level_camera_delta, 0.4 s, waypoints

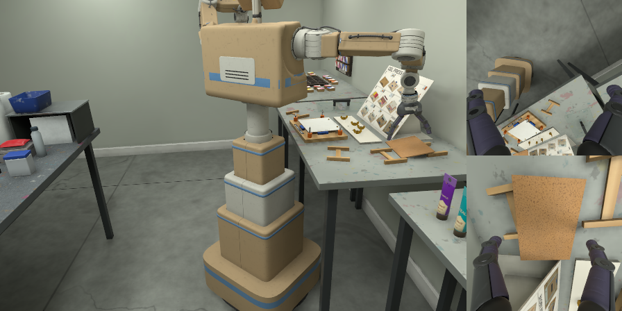R 704 528 1333, 13 99 0, -99 13 5, 126, tips 0 -80 143, 0 80 144. L 38 281 2046, 0 100 0, 54 0 84, 126, tips 0 101 127, 0 -103 129. Base. Camera 1412, -2 40 92, 100 6 0

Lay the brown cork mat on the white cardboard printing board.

R499540501499500501500t500500500i500500500 L500500500t500501499i500500500 B500500500
